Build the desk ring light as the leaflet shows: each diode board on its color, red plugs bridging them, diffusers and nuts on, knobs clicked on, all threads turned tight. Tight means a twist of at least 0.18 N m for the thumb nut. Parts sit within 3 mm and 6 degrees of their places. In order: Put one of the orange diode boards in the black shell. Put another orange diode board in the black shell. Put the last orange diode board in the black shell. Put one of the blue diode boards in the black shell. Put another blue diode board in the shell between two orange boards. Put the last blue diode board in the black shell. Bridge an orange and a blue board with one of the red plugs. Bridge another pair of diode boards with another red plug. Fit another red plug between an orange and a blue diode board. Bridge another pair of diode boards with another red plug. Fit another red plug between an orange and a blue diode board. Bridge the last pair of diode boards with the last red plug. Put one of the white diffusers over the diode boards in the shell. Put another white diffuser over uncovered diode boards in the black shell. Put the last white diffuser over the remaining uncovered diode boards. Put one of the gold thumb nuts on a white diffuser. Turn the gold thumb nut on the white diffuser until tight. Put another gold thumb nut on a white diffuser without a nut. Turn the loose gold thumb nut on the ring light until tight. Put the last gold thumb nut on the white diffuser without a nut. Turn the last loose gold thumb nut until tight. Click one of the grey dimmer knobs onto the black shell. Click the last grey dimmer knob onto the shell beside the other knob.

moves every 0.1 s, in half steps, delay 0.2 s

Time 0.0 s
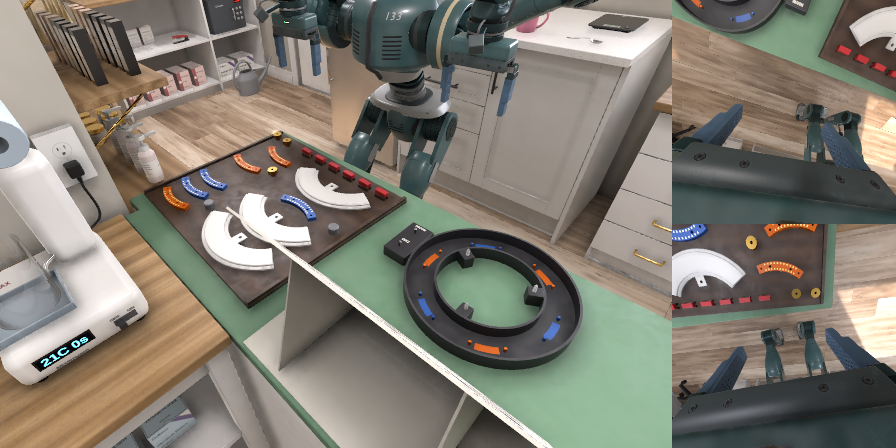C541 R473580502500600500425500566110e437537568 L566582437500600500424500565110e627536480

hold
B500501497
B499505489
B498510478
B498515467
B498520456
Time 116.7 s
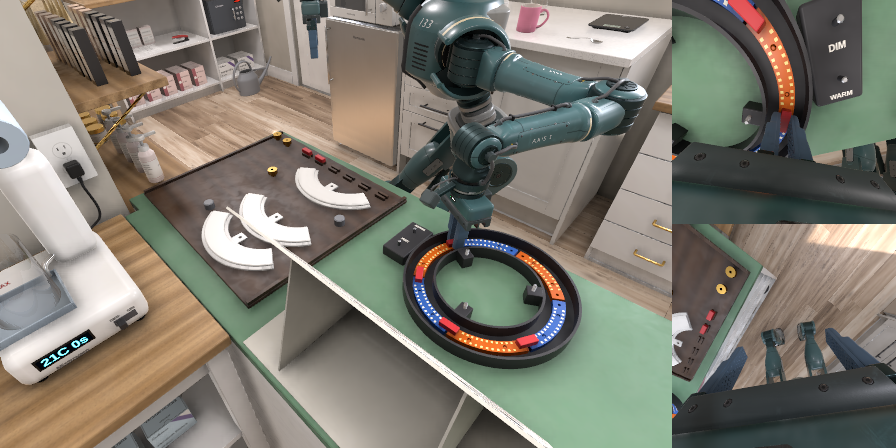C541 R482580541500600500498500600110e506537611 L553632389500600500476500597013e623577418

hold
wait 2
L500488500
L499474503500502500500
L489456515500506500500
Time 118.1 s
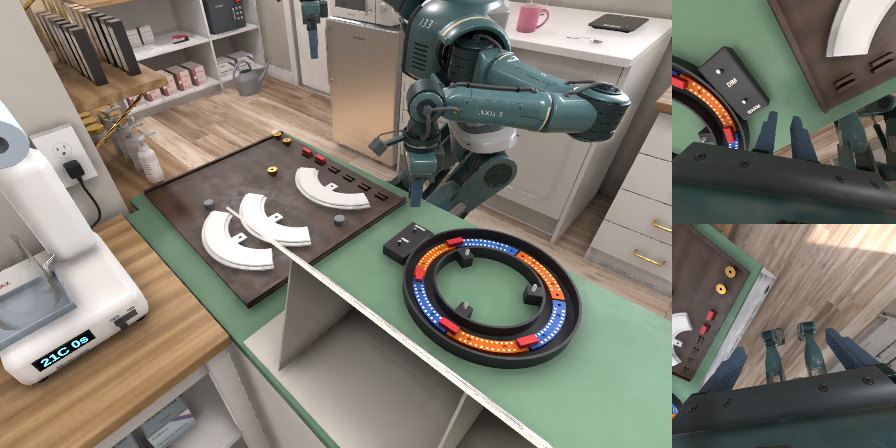C541 R482580540500600500498500600110e506537611 L529621419500600500514500599020e605575408

L420500596500536500500
L420500596503536501500
L422500595503534501500
L422500595500534500500
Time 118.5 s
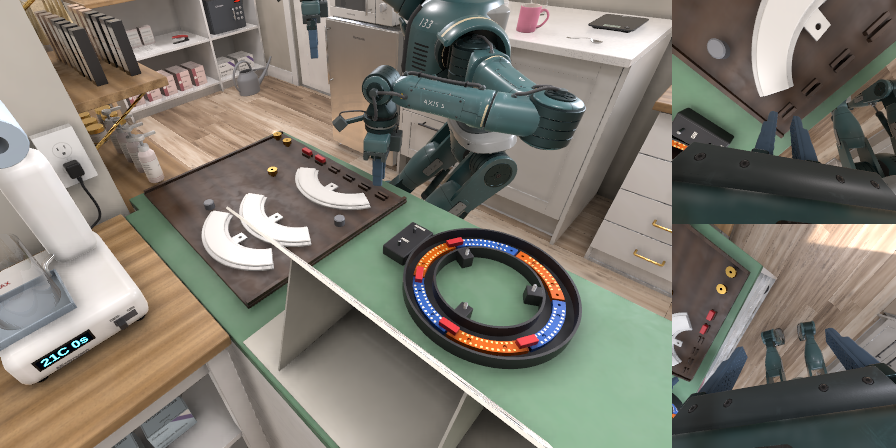C541 R482580540500600500498500600110e506537611 L514621437500600500536500593020e580574402

L420500596500536500500e365494520
L420500596501536502500e369492529
L422500592501534502500e377494541
L428502586501532502500e391498546
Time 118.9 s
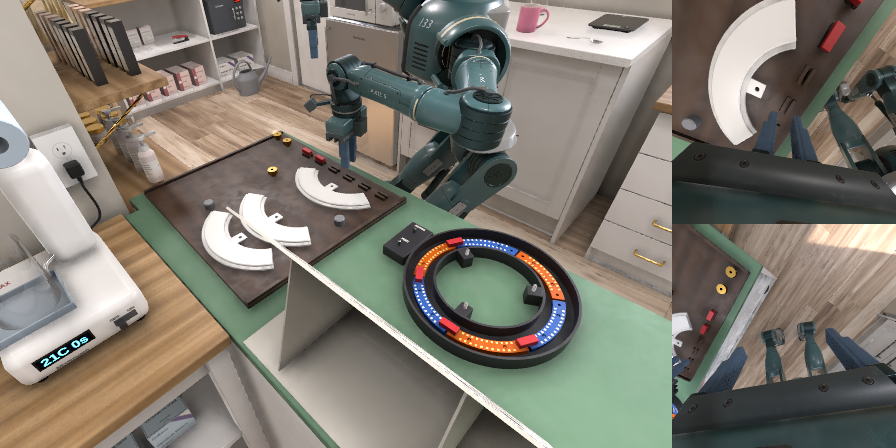C541 R481580540500600500498500600110e506537611 L497621457500600500559500581020e551573405

L437504575501528502500e407498549
L456508552501518502500e438498537
L474510530501512502500
L489506512
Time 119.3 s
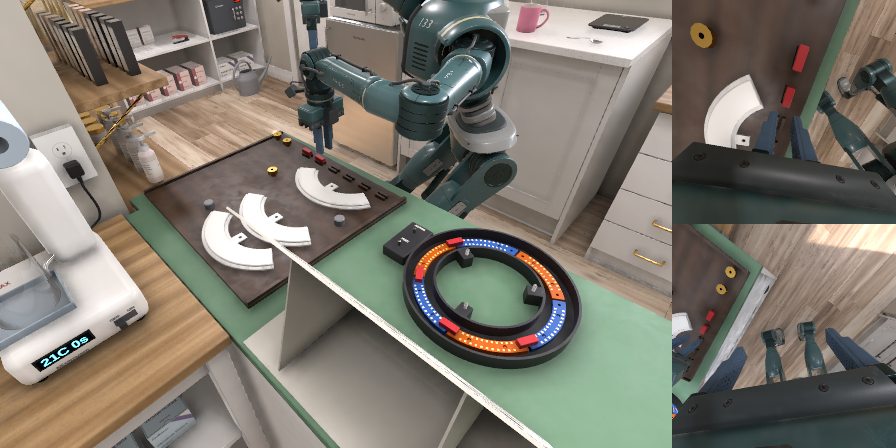C541 R481580541500600500498500600110e506537611 L484622474500600500574500567020e532572415

hold
hold
hold
hold
hold
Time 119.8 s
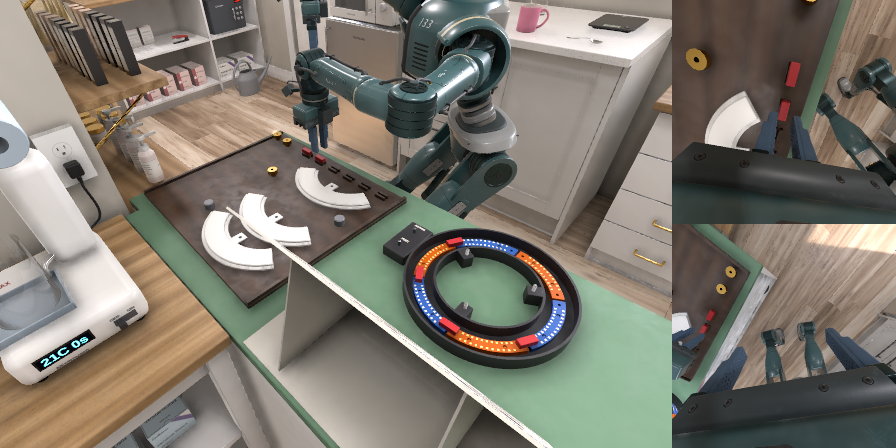C541 R482580541500600500498500600110e506537611 L483623475500600501575500566020e530572416

hold
L500508500
L500516500499500498500
L500526500
L498530501
L500526500
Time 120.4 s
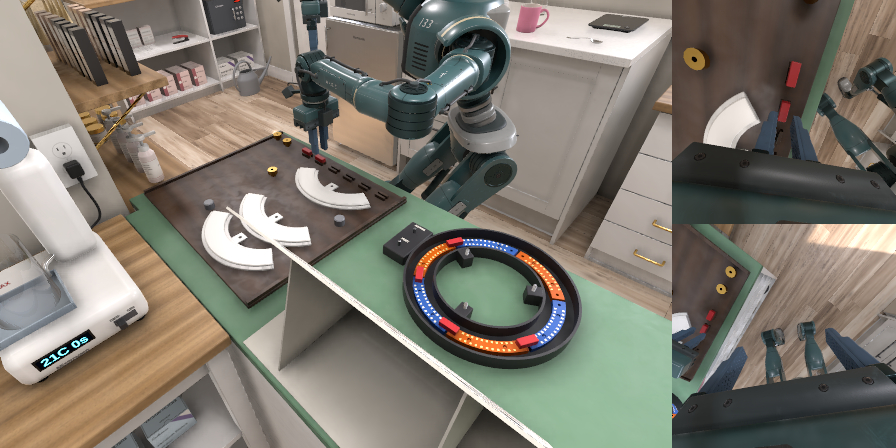C541 R482580541500600500498500600110e506537611 L483626475500600500575500566020e530574416

L500520500
L500512500
L500508500
hold
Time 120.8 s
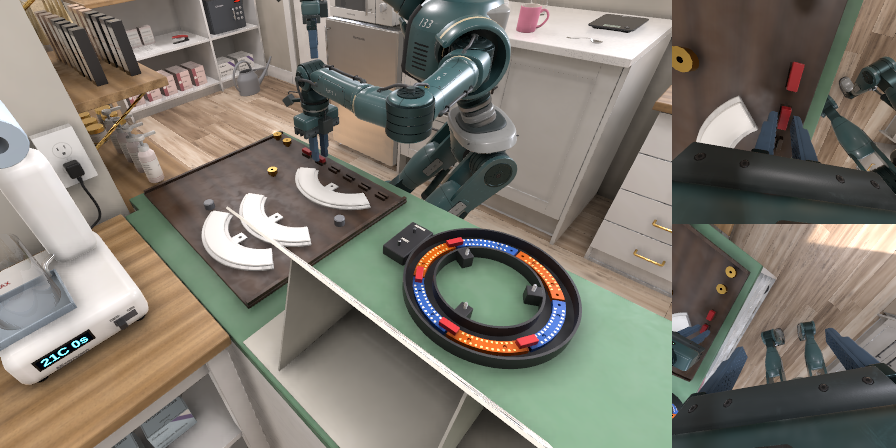C541 R482580541500600500498500600110e506537611 L483630475500600500575500566020e530575416

hold
L500500500498500501480
hold
L500500500500500500500
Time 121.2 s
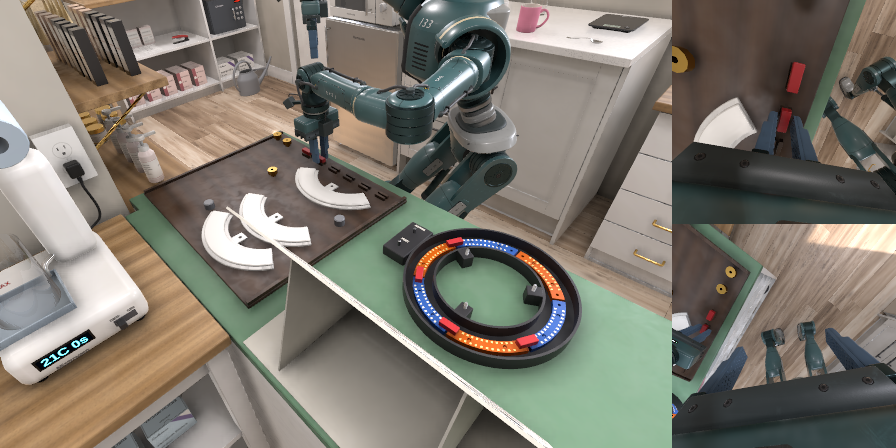C541 R482580541500600500498500600110e506537611 L483631475500600500575500566020e530575416

hold
hold
hold
L500486500
L501468497
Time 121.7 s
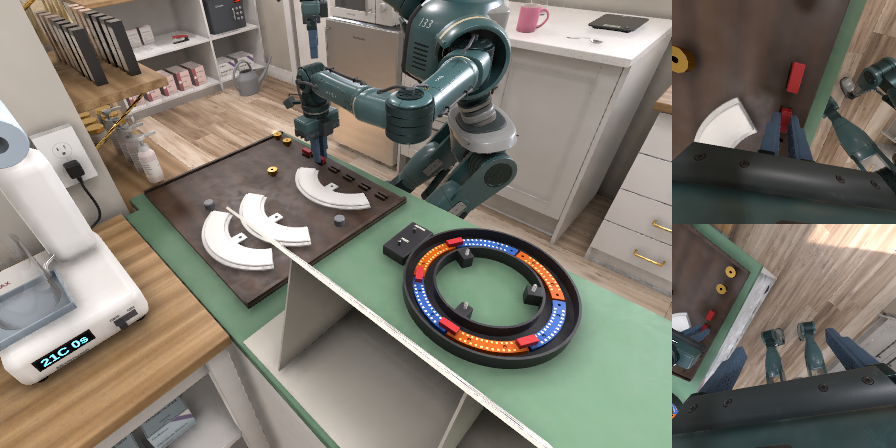C541 R482580541500600500498500600110e506537611 L483631475500600500575500566012e530575416

L511448485500492500500
L527440469500484500500
L551454443500472500500
L569476421499460498500
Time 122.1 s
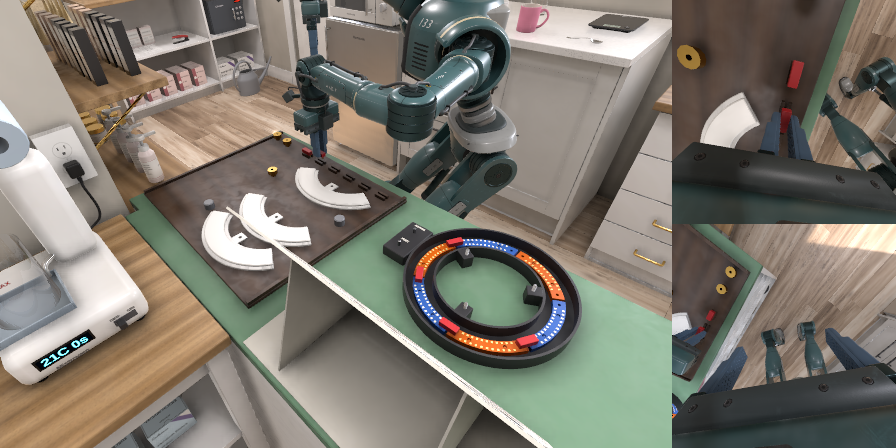C541 R481580541500600500498500600110e506537611 L484623473500600500572500569012e533572414

L579492410501454497500
L581498406500452500500
L584500403499452498500
L585500405499452498500
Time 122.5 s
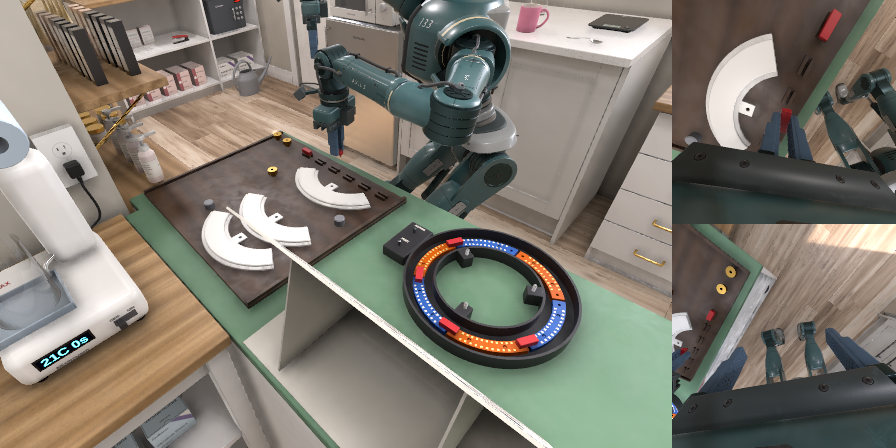C541 R481580540500600500498500600110e506537611 L499618456500600500550500587012e557573404

L582500405499452498500
L582500405499452498500e635510509
Re500504500 L581500406500452500500e627516522
L582500405500452500500e618516533
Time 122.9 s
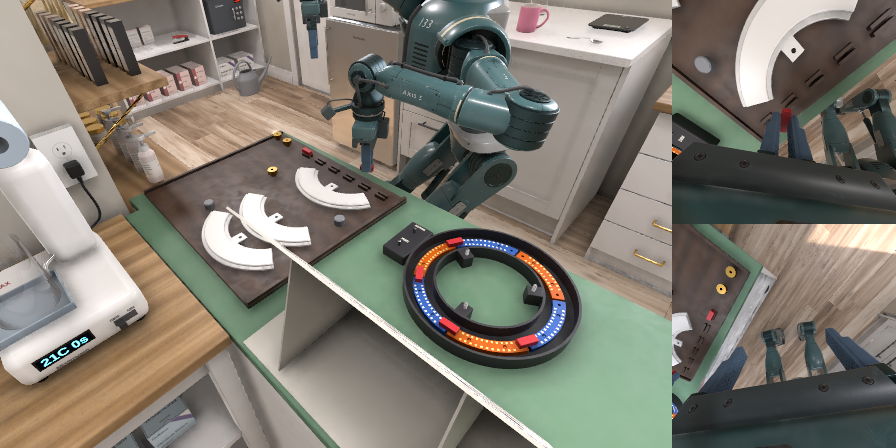C541 R482580540500600500498500600110e506537611 L516618435500600500516500599012e587574402

L582500405499452498500e606510538
L582500405499452498500e597508543
L580500404499452498500e583504543
L581500403499452498500e573484542
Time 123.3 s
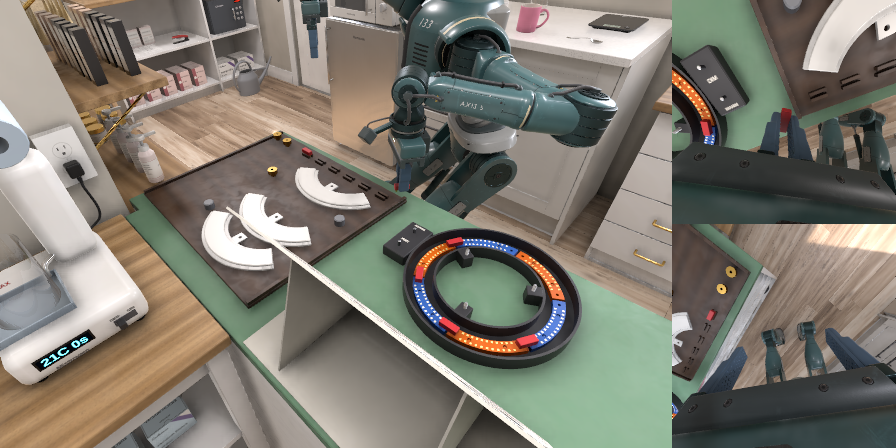C541 R482580540500600500498500600110e506537611 L534618415500600500481500598012e610577410

L581500403499452498500e562478540
L583500402498452501500e547488536
L581498403498452501500e535496527
L581500403499452498500e524496520
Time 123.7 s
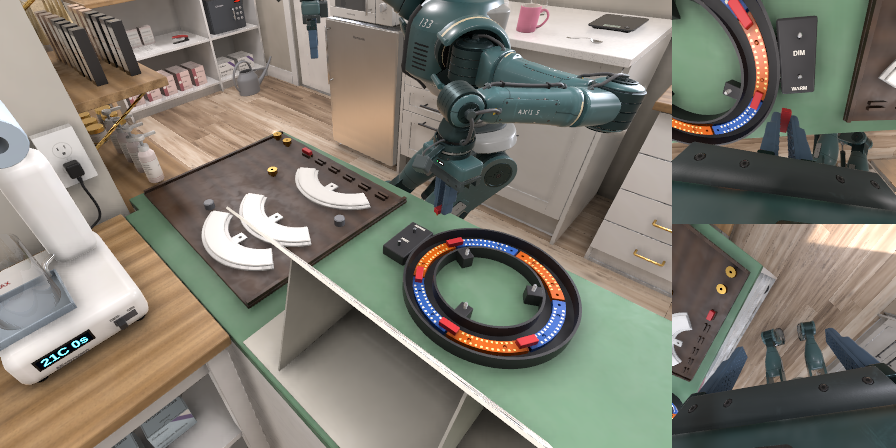C541 R482580541500600500498500600110e506537612 L552618395500600501448500585012e623574419

L581500403499452498500e512496511
L583500402497452499500e506496505
L582502405497452499500e500498500
L581506406499454498500
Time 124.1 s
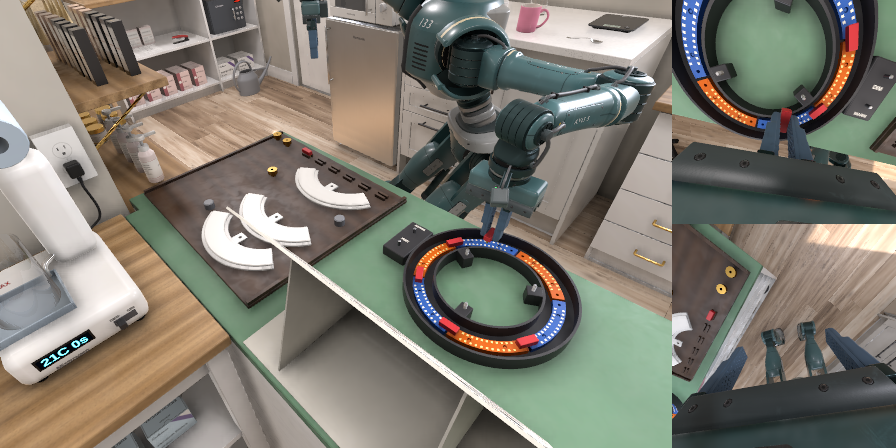C541 R481580541500600500498500600110e506537611 L569618374500600501421499562012e627574421

L567520418499460498500
L554532434499468498500
L532536459497480499500
L512534482
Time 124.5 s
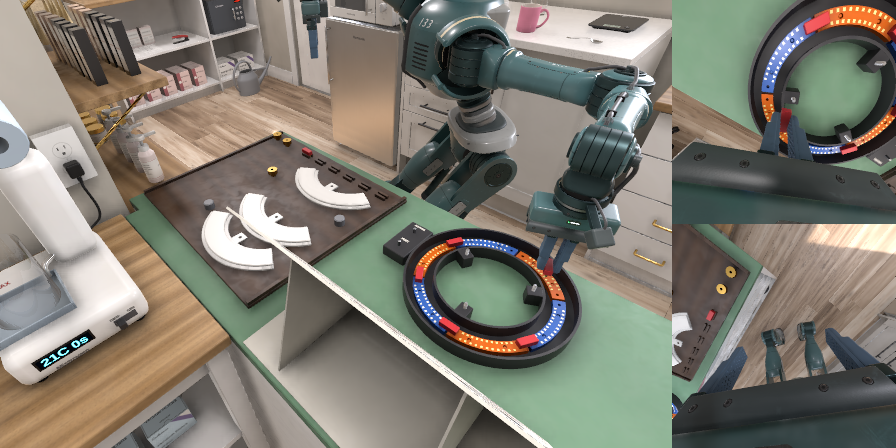C541 R482580540500600500498500600110e506537612 L585621356500600501406499534012e624574419

L499520496
L497508499
L497502499500500500500
hold
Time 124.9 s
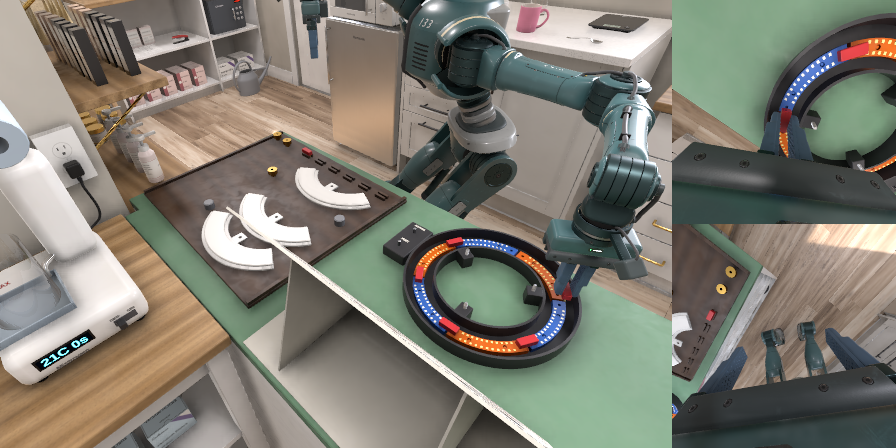C541 R481580541500600500498500600110e506537612 L588626352500600500404500528012e624575419

hold
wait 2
L499502503
L500508507
L500514507
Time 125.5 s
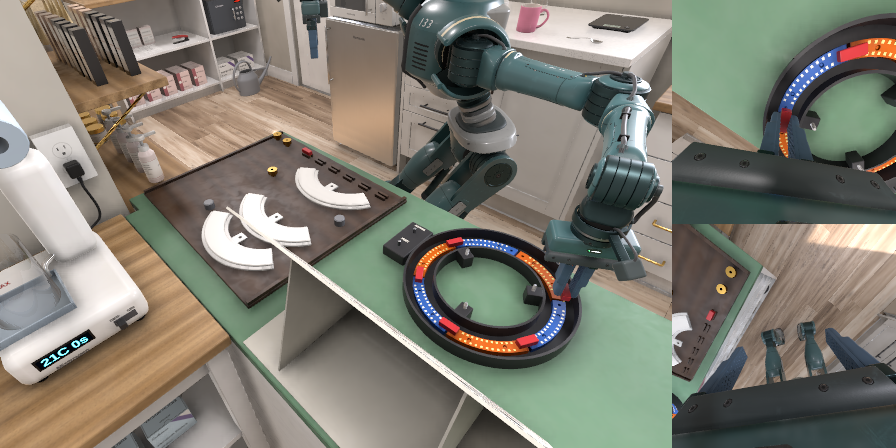C541 R482580541500600500498500600110e506537611 L588627352500600500404500528012e624575419

L499518503
L500516500
L502514499
L500512500
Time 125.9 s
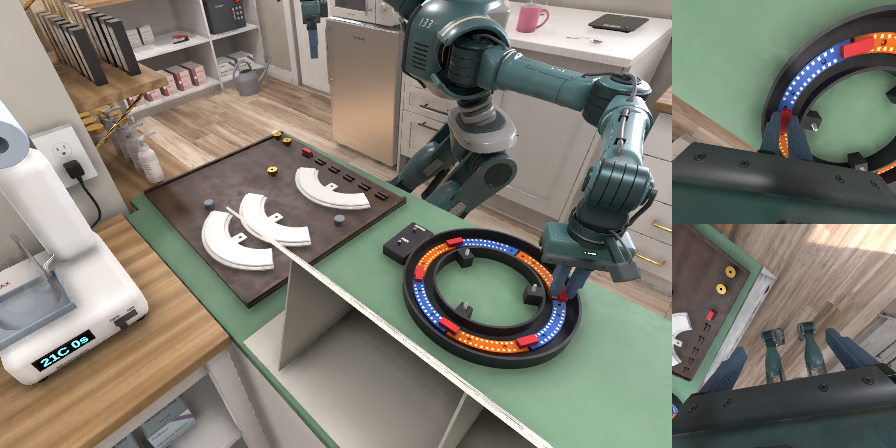C541 R482580541500600500498500600110e506537611 L588630353500600500404500528012e624576419

L500510500
L500506500
hold
hold
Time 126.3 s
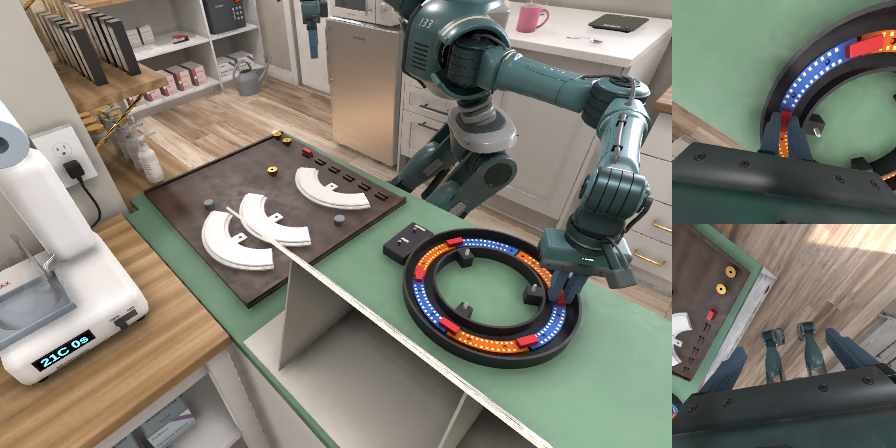C541 R482580541500600500498500600110e506537611 L588632353500600500404500528012e624577419

L500502500500500500510
L500502500500500500508
hold
hold
hold
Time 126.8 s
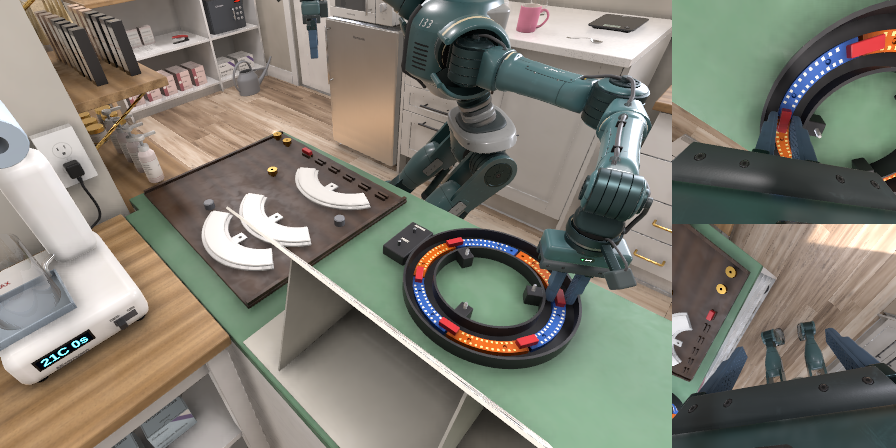C541 R482580541500600500498500600110e506537611 L588632353500600500404500528020e624577419

hold
L500484500
L497468502500502500500
L485450517500508500500
L467442537500516500500
L443458566500530500500
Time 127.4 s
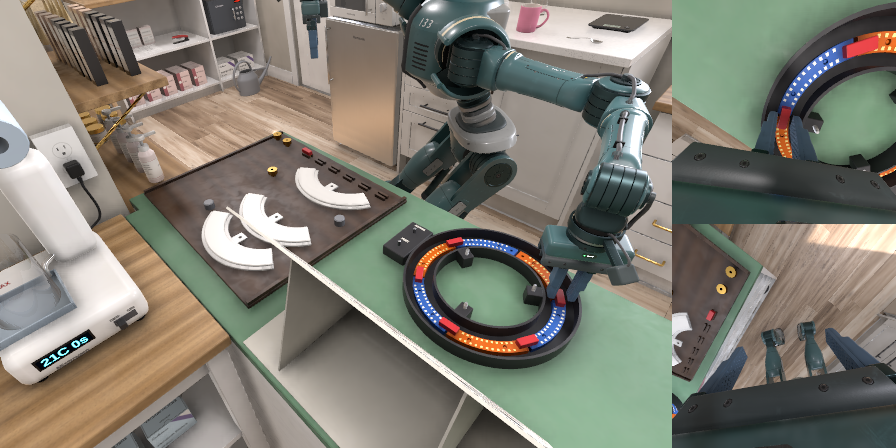C541 R482580540500600500498500600110e506537611 L587628354500600500404500529020e625575420

L424484586502540499500e511502509
L414498598502544499500e508508504
L412500602500546500500e501508502
L412500602501546502500e493504493
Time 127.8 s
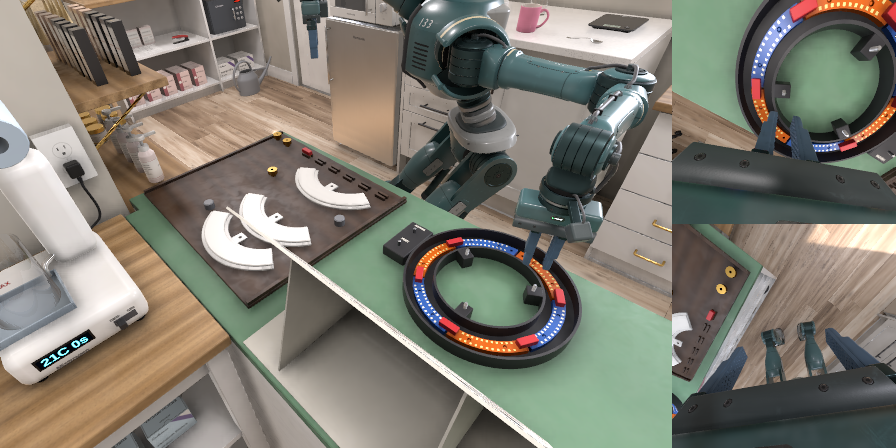C541 R482580541500600500498500600110e506537611 L575621369501600500414501551020e627574422

L412502602503548501500e481504484
L409502601503548501500e473504475
L409502601503546501500e460502467
L412500602503546501500e446500460
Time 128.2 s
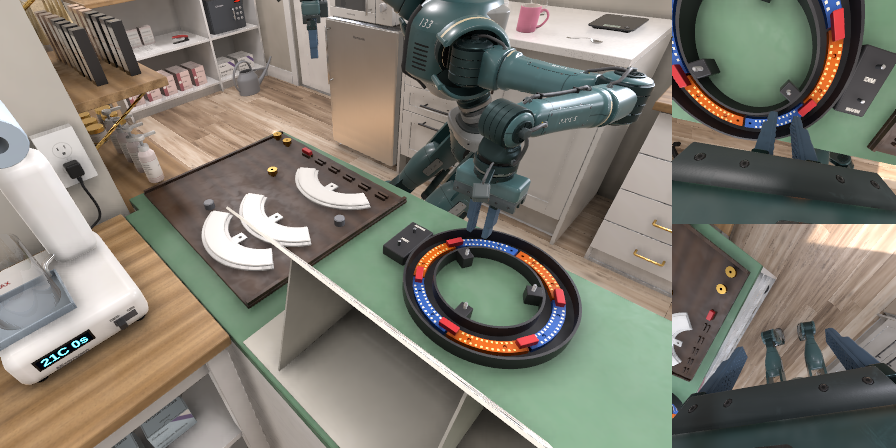C541 R482580540500600500498500600110e506537611 L554621392501600499439501579020e624574419

L414500600501548502500e432500457
L412500602501546502500e419500453
L412500602501546502500e404498452
L412500602503546501500
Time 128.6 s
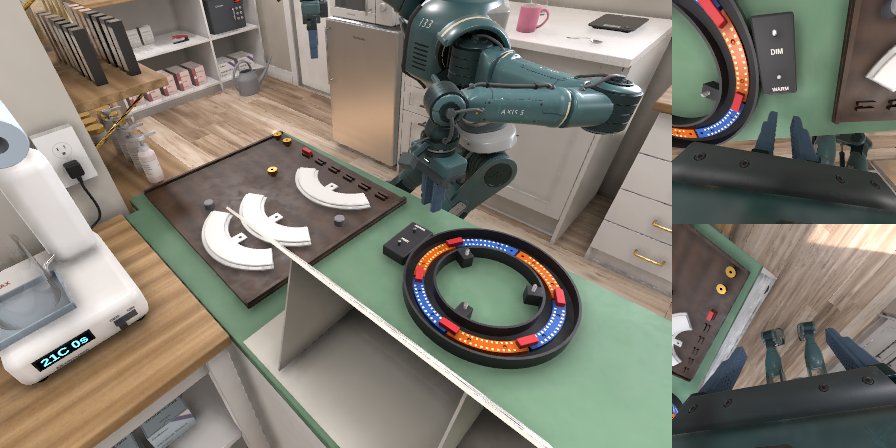C541 R482580541500600500498500600110e506537611 L538621411500600499465501594020e610574410

L413502599503546501500
L413500599500546500500
L414500598500546500500
L414500598501548502500
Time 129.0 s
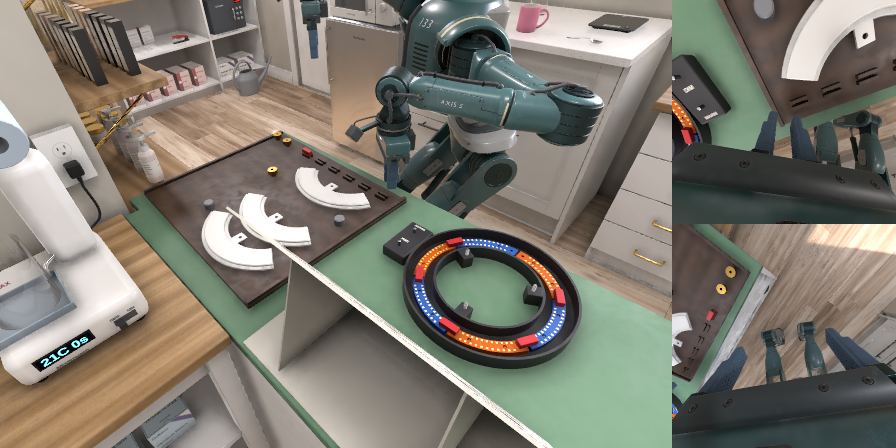C541 R482580540500600500498500600110e506537611 L519621432500600500499500600020e584573402

L413500599501546502500
L413500599501546502500e357498528
Re500496500 L413502599501546502500e363496541
L413502599501546502500e372498554
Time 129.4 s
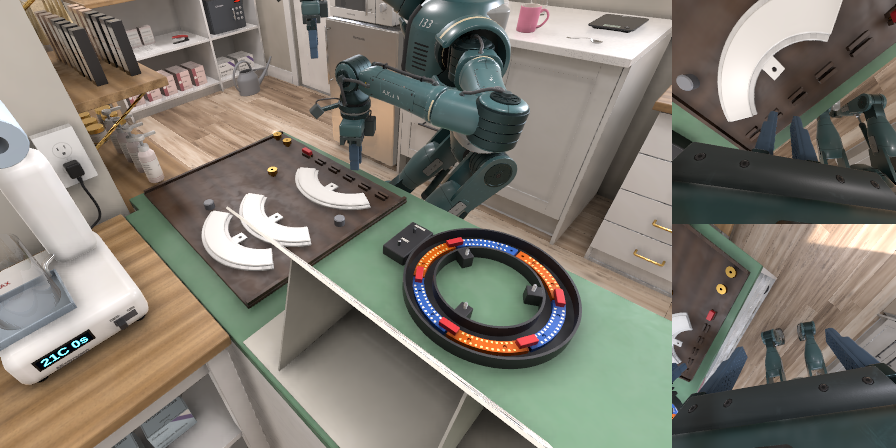C541 R482580540500600500498500600110e506537611 L499620456500600499536501593020e553574405

L413502596500546500500e380500563
L419500587500542500500e395496570
L429502578501538502500
L448508555501526502500
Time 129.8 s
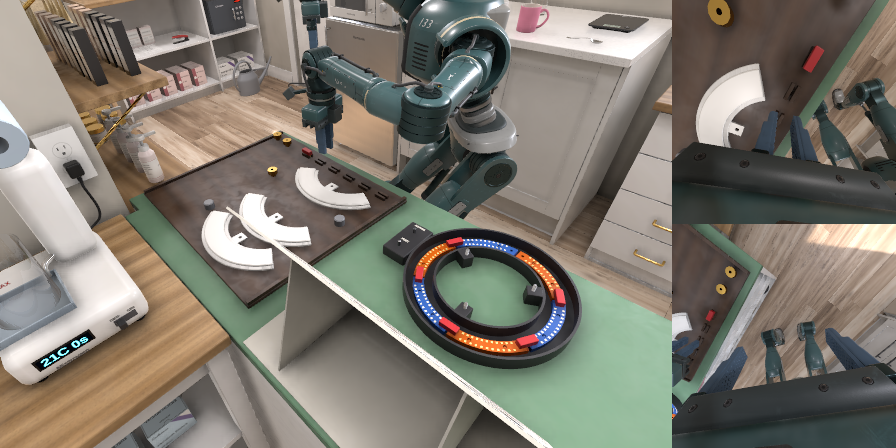C541 R481580541500600500498500600110e506537611 L483621475501600499562500578020e527573418

L468510531499516503500
L486508512
L495502503501502502500
hold
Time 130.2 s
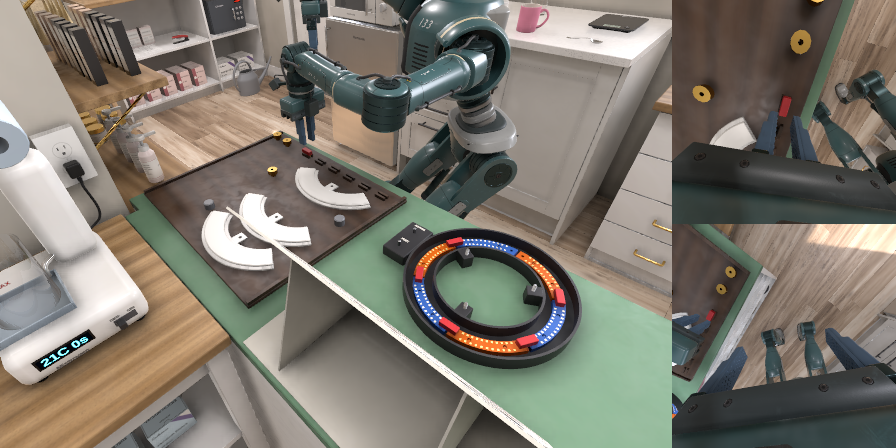C541 R481580541500600500498500600110e506537611 L474622485500600499575500567020e519574426

hold
hold
hold
hold
L500508500
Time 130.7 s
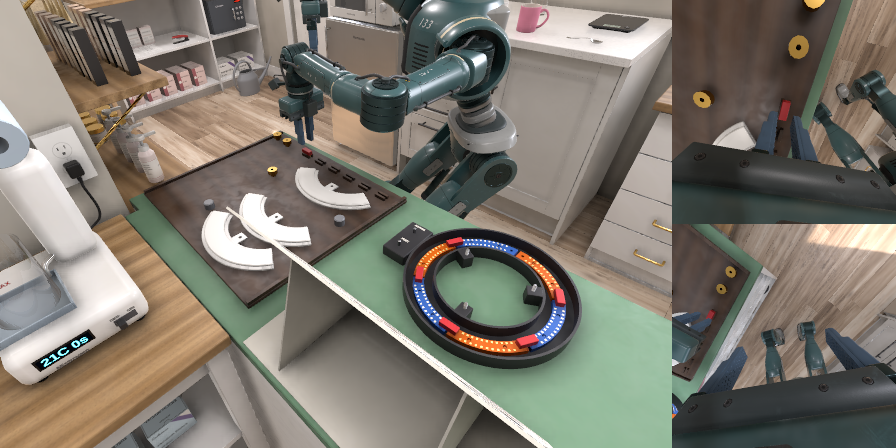C541 R482580541500600500498500600110e506537611 L473622485500600500575500567020e519574426

L500518500
L502528499
L502530499500502500500
L501528502
L500522500
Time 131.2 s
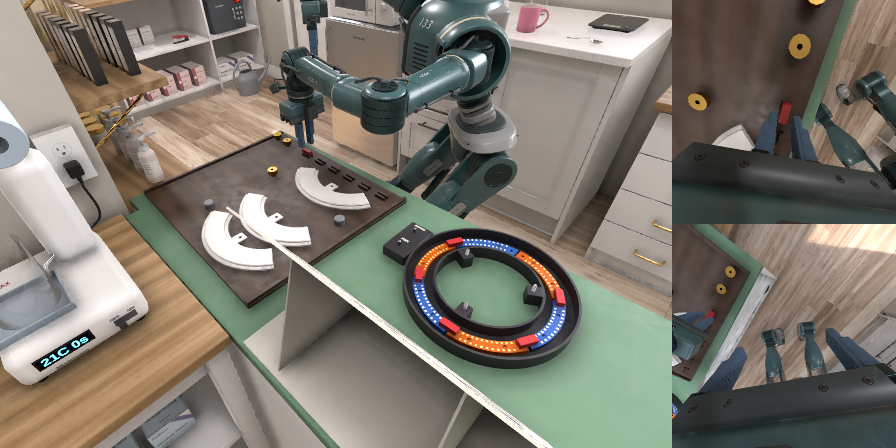C541 R482580541500600500498500600110e506537611 L473627485500600500575500566020e519576425

L500514500
L500508500
hold
hold
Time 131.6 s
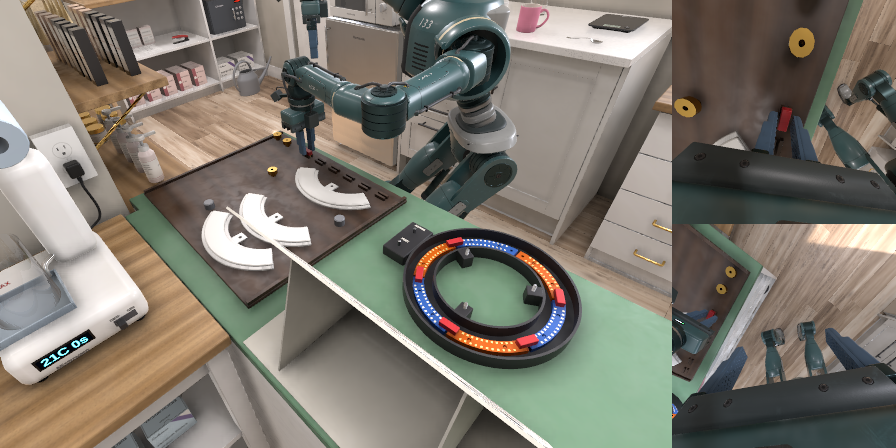C541 R482580540500600500498500600110e506537611 L473631485500600500575500566020e519577425

L500500500500500500480
hold
hold
hold
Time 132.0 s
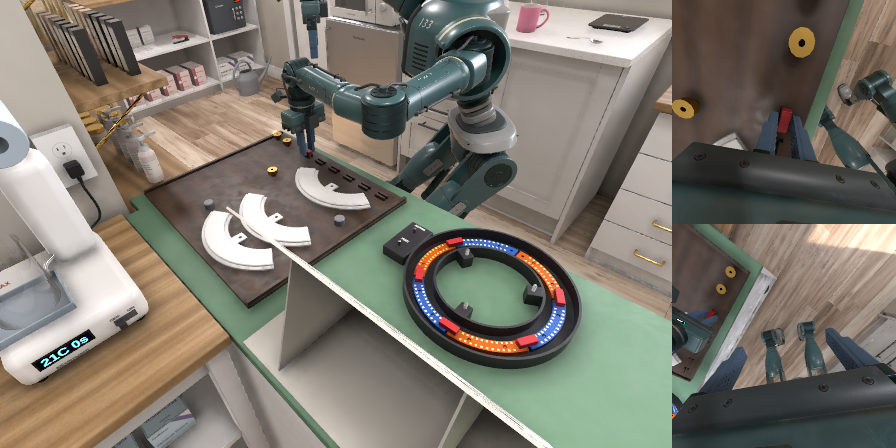C541 R482580541500600500498500600110e506537611 L473631485500600500575500566013e519577425

hold
hold
L500486500
L503468498
L514448485
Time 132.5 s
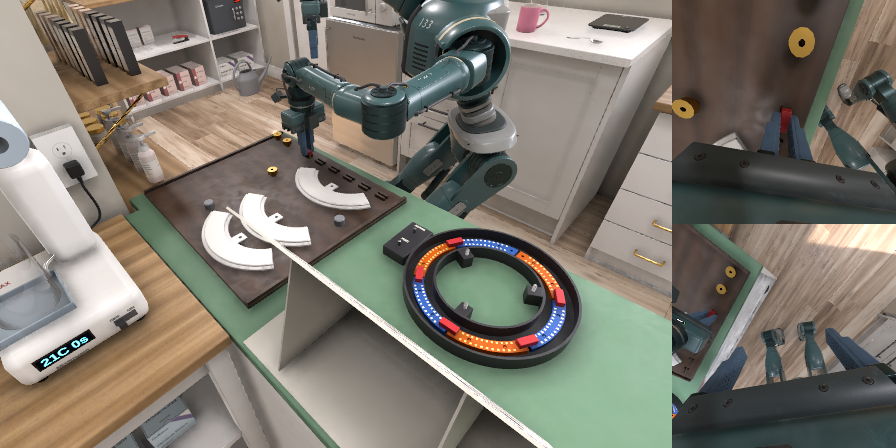C541 R481580540500600500498500600110e506537611 L473630485500600500575500566012e519577425

L530440470
L556452447
L577476428501498497500
L589492417e605496430
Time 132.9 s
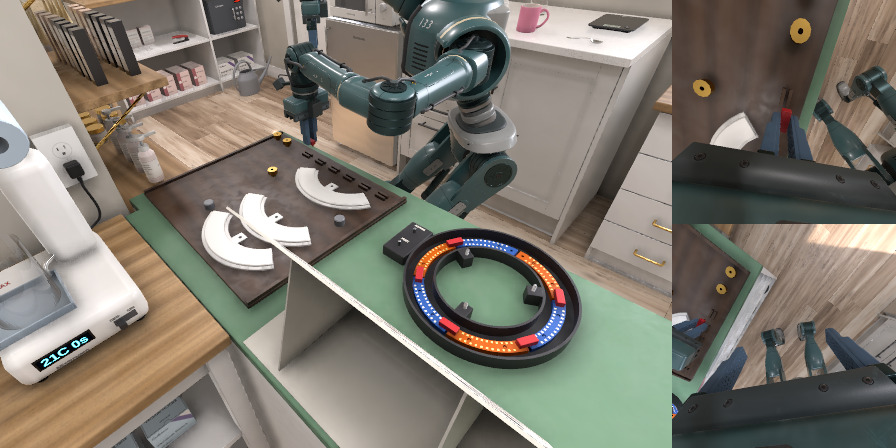C541 R481580541500600500498500600110e506537611 L480619479499600500575501566012e525573419

L593498412e618494436
L594500414
L594502414
L593502412499498498500
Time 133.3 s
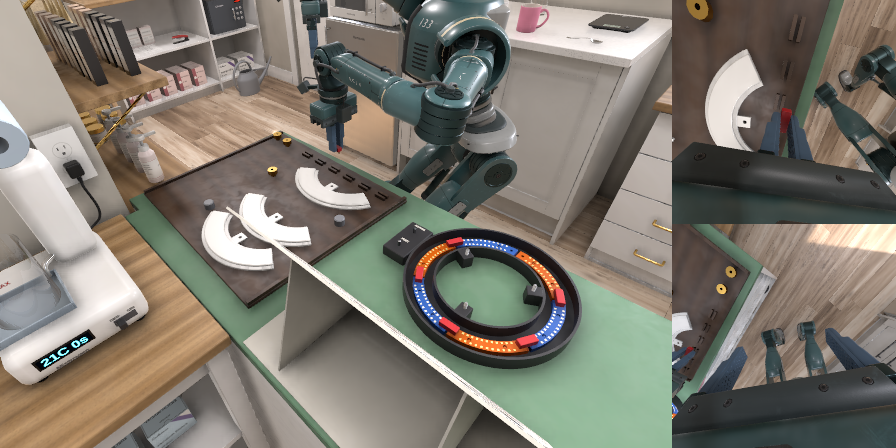C541 R482580541500600500498500600110e506537611 L499618461500600500575500567012e550573406

L593500412
L593500412
L591500411
L591500411
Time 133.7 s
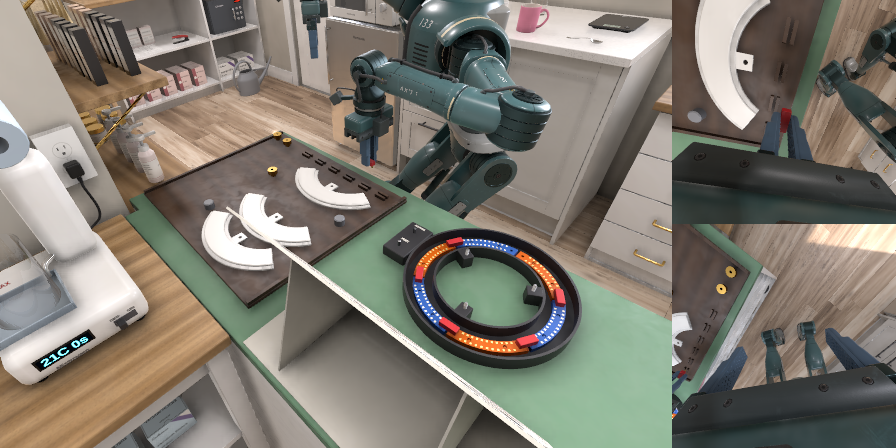C541 R481580541500600500498500600110e506537611 L518618442500600500574500567012e581573402

Re499500498 L593500412500498500500e641512546
L593500412e626514557
L590500412e610514561
L591500411497500499500e592512563
